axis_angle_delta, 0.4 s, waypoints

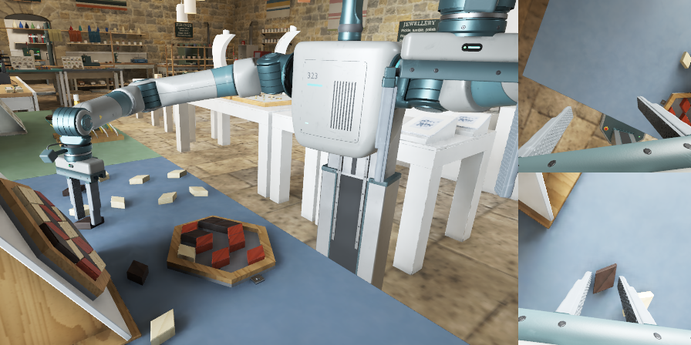R 629 -419 29, 0 0 -100, 26 -97 0, 53. L 506 380 316, 0 0 -100, 40 -92 0, 128. Base. Camera 956 476 458, -71 -62 -33, -66 75 2

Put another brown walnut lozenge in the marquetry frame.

right position: -0.1 0.1 0.2; gripper: 3.5
left position: 0.0 0.0 0.0
base: 0.0 0.0 0.0
